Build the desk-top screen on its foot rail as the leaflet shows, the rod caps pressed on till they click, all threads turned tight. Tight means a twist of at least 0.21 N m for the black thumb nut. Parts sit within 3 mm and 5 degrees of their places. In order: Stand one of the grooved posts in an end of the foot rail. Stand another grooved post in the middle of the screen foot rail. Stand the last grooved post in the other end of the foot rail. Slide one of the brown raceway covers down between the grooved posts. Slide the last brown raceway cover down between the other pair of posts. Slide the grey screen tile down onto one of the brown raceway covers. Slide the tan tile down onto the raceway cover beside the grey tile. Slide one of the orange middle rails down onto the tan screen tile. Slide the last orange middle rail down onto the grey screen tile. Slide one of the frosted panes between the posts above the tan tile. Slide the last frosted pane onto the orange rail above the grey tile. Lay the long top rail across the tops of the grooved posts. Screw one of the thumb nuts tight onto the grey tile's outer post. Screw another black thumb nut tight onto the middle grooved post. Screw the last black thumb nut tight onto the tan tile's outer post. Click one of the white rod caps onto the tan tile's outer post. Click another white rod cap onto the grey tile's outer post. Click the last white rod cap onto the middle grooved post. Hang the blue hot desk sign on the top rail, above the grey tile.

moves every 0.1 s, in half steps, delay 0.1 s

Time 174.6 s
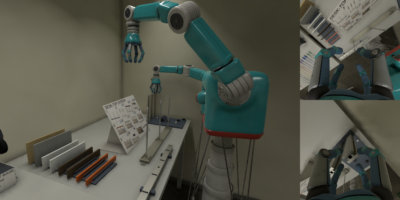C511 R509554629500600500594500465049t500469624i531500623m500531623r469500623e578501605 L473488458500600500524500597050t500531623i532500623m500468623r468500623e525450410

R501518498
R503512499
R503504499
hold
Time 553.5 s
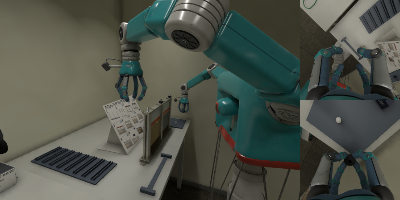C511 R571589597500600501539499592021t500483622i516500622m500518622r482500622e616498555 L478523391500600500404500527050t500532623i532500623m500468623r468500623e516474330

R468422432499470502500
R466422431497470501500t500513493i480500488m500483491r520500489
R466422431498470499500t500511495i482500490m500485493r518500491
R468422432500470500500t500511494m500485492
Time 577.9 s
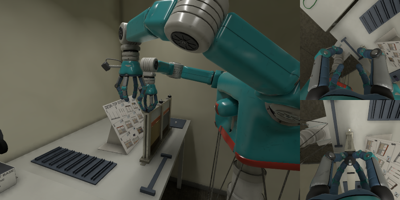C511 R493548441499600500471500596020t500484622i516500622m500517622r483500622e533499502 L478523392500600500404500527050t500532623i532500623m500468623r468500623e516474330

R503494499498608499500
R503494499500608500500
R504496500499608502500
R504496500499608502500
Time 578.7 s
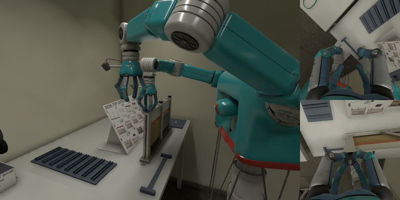C511 R493548442500600500597500522020t500484622i516500622m500517622r483500622e534496501 L478523392500600500404500527050t500532623i532500623m500468623r468500623e516474330

R504496498500608500500
R504494498500608500500
R504496498500608500500
R504496498499608502500
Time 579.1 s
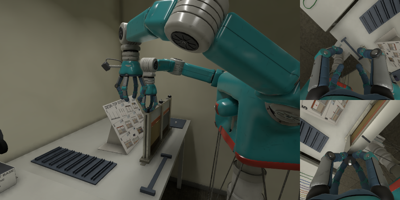C511 R493548442500600501583500444020t500484622i516500622m500517622r483500622e534494501 L478523392500600500404500527050t500532623i532500623m500468623r468500623e516474330

R504496498499608502500
R504496498500608500500
R502494497498608499500
R502496497497600501500
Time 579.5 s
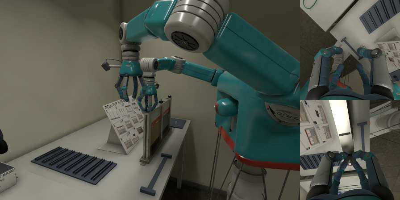C511 R493548442501600501515501401020t500484622i516500622m500517622r483500622e535491500 L478523392500600500404500527050t500532623i532500623m500468623r468500623e516474330

R502496497499562502500
R502494497500522500500
hold
hold
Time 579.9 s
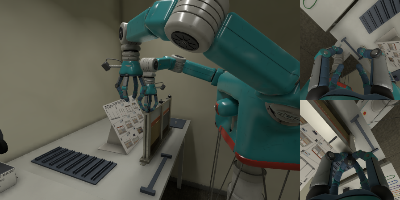C511 R493548442501600500477500403020t500484622i516500622m500517622r483500622e535489500 L478523392500600500404500527050t500532623i532500623m500468623r468500623e516474330

R502494497500494500500t500509496i487500494m500487494r513500494
R502496497500490500500t500499500i499500500m500499500r501500500
R501496498499482502500t500499500i501500500m500501500r499500500
R503496499499470502500t500498500i502500500m500503500r498500500
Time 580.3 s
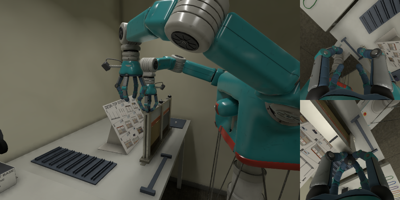C511 R493548442501600500482500402023t500482623i517500623m500518622r482500622e535489500 L478523392500600500404500527050t500532623i532500623m500468623r468500623e516474330

R503496499500440500500t500497499i503500499m500504499r497500499
R501498498500412500500t500495500i506500500m500506500r495500500
R500498500500400500500t500494500m500505501r494500500
R502498501502398501500t500496501i505500501r496500501
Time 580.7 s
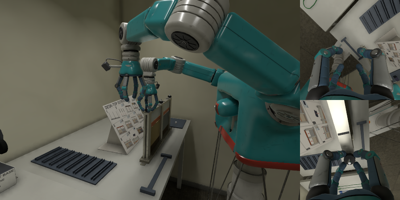C511 R493548441500600500533500405031t500477623i521500622m500522622r478500622e535491501 L478523391500600500404500527050t500532623i532500623m500468623r468500623e516474330

R503498499502398501500m500502501
R503498499503398499500
R502498501501396498500m500501500
R503496499500396500500
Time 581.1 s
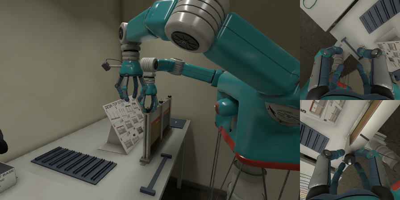C511 R493548441500600501590500456037t500474623i525500623m500525623r474500623e534494501 L478523391500600500404500527050t500532623i532500623m500468623r468500623e516474330

R503496499500398500500
R503498499500398500500
R502498501500398500500
R502496501500398500500
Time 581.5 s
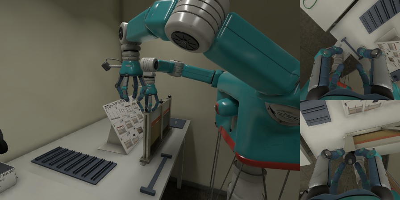C511 R494548441500600500595500532037t500474623i525500623m500525623r474500623e534496501 L478523391500600500404500527050t500532623i532500623m500468623r468500623e516474330

R503496499500398500500
R503498499502396501500
R501498498502396501500
R500496500500398500500
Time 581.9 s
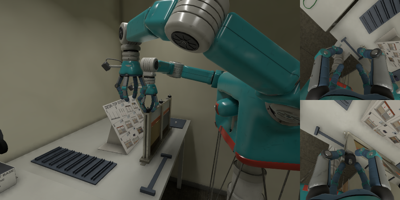C511 R494548441500600500545500589037t500474623i525500623m500525623r474500623e533498502 L478523391500600500404500527050t500532623i532500623m500468623r468500623e516474330

R502496501500398500500
R502498501500398500500
R503498499500398500500
R503498499500398500500
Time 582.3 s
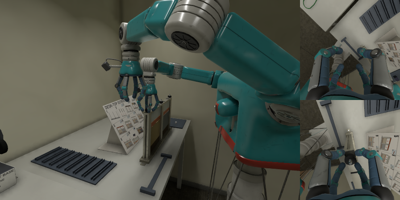C511 R493548441500600500469500595037t500474623i525500623m500525623r474500623e533500502 L478523392500600500404500527050t500532623i532500623m500468623r468500623e516474330

R503496499500398500500
R502496501500398500500
R502498501502396501500
R501498498502396501500
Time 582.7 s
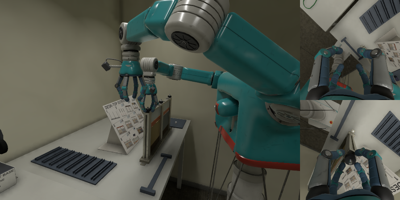C511 R494548442500600499411500546037t500474623i525500623m500525623r474500623e533502502 L478523391500600500404500527050t500532623i532500623m500468623r468500623e516474330

R501496498501398498500
R503496499501398498500
R503498499500398500500
R503498499500404500500
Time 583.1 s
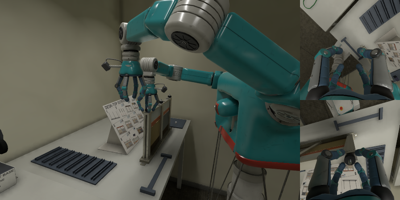C511 R494548441501600500405500470037t500474623i525500623m500525623r474500623e533503501 L478523391500600500404500527050t500532623i532500623m500468623r468500623e516474330

R503498499500440500500
hold
hold
R502496501502500501500
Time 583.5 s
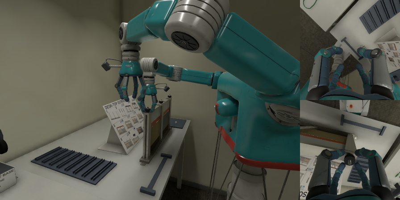C511 R494548441501600500421500438037t500474623i525500623m500525623r474500623e532504501 L478523391500600500404500527050t500532623i532500623m500468623r468500623e516474330

Rt500505500i497500500m500496500r504500500
R501496498500504500500i496500500r505500500
R501498498500508500500t500506500i496500500m500496500
R503498499499512502500t500506500i496500500m500495500r505500500
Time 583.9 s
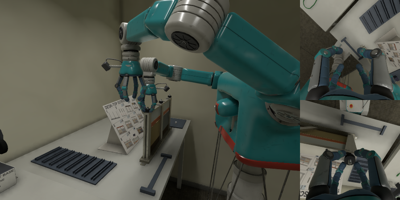C511 R493548441501600500420501440030t500478623i522500623m500522623r478500623e532504501 L478523391500600500404500527050t500532623i532500623m500468623r468500623e516474330

R502496501499518502500i496500500r505500500
R502496501500530500500i496500500m500496500
R501498498500546500500t500506497i493500497m500493497r508500497e502492501
R501498498500572500500t500511494i487500493m500486493r514500493
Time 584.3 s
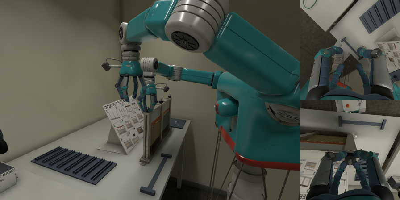C511 R493548442500600500410500456024t500482624i519500623m500519623r481500624e533504502 L478523392500600500404500527050t500532623i532500623m500468623r468500623e516474330

R503498499500594500500i487500493r514500492
R503496499500604500500i489500495m500488494r512500494
R503496499499608502500i488500494m500487493r513500493
R503496499499608502500t500512494i487500493m500485492r515500492
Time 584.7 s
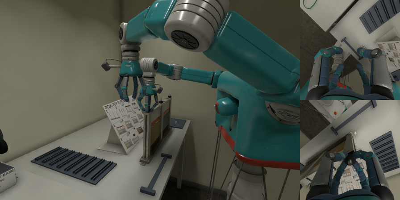C511 R493548441500600500406500535021t500483623i517500622m500518622r482500622e533502502 L478523391500600500404500527050t500532623i532500623m500468623r468500623e516474330

R503496499499608502500i486500493r516500492
R503496499499608502500t500512493i485500492m500484491r516500491
R503496499498608499500
R503496499498608499500m500483491
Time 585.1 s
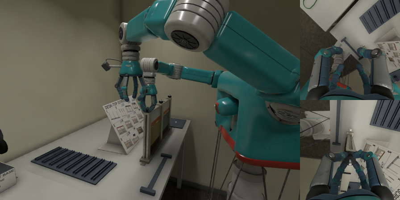C511 R493548441500600500452500588021t500483623i517500622m500518622r483500622e533501502 L478523392500600500404500527050t500532623i532500623m500468623r468500623e516474330

R503494499500608500500t500513493i484500491r517500491
R503494499499608502500
R503494499499608502500t500514492i483500490m500482490r518500490
R503494499500608500500t500513493i484500492m500483491r517500491
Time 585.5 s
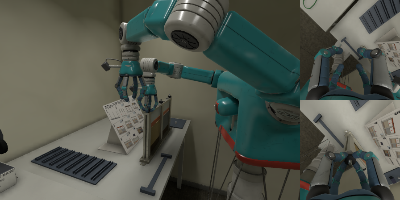C511 R493549441500600500532500595021t500483622i517500622m500518622r483500622e533499502 L478523392500600500404500527050t500532623i532500623m500468623r468500623e516474330

R503494499500608500500t500514493i483500491m500482490r518500490e502484497
R503494499500608500500t500513493i484500492m500483491r517500491
R503494499500608500500
R503496499499608502500
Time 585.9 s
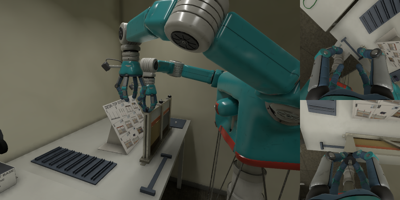C511 R493549441500600500591500542021t500483622i517500622m500518622r483500622e534497501 L478523392500600500404500527050t500532623i532500623m500468623r468500623e516474330

R503496499499608502500
R504494498500608500500
R504494498500608500500
R504496498500608500500
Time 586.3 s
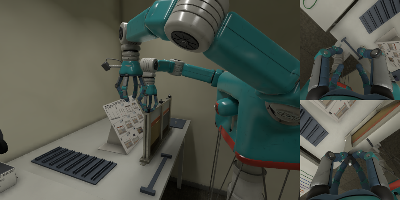C511 R493549442500600501592500462021t500483622i517500622m500517622r483500622e534495501 L478523392500600500404500527050t500532623i532500623m500468623r468500623e516474330

R504496498500608500500t500515492i481499490m500481489r519499489
R504494498499608502500t500517490i479499487m500478487r522499487
R504494498499608502500t500519489i476499485m500476485r524499485
R504494498498608499500i477499486r524499485
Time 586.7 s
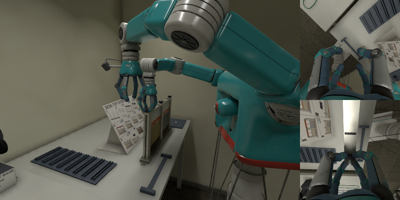C511 R493549442500600500535500406020t500483622i517500621m500517622r483500622e534492501 L478523392500600500404500527050t500532623i532500623m500468623r468500623e516474330

R504494498498600499500i477499486m500476486r524499485
R504494498500562500500i477499486r524499485
hold
hold
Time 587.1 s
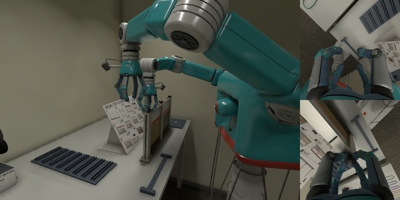C511 R493549442501600500478500403020t500483622i517500621m500517622r483500622e535490500 L478523392500600500404500527050t500532623i532500623m500468623r468500623e516474330

R504494498499500502500
hold
hold
R501494498500494500500t500514492i483499490m500482490r519499489
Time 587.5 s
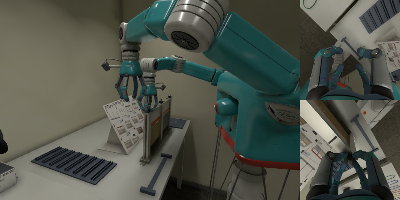C511 R493549442500600500477500403020t500483622i517500621m500517622r483500622e535490501 L478523392500600500404500527050t500532623i532500623m500468623r468500623e516474330

R501494498500490500500t500505498i494500497m500493497r507500497
R504494498500482500500t500499500i501500500m500501500r499500500
R504496498500470500500t500498500i502500500m500502500r498500500
R503496499500440500500t500497500i503500500m500503500r497500500
